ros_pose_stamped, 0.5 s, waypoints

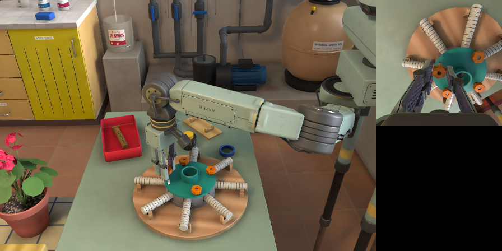R 735 179 122, 0 0 -100, -64 -77 0, 27. Base. Camera 626 929 775, 5 -83 -56, -100 -4 -2
pose: {position: {x: 0.7349, y: 0.1787, z: 0.1220}, orientation: {x: -0.941, y: 0.339, z: -0.001, w: 0.002}}
gripper: {position: 0.0267}
base: {forward: 0.0000, left: 0.0000, turn_left: 0.000}

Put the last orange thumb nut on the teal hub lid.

pose: {position: {x: 0.7332, y: 0.1780, z: 0.1089}, orientation: {x: -0.947, y: 0.322, z: 0.002, w: -0.001}}
gripper: {position: 0.0223}
base: {forward: -0.0004, left: -0.0001, turn_left: 0.000}
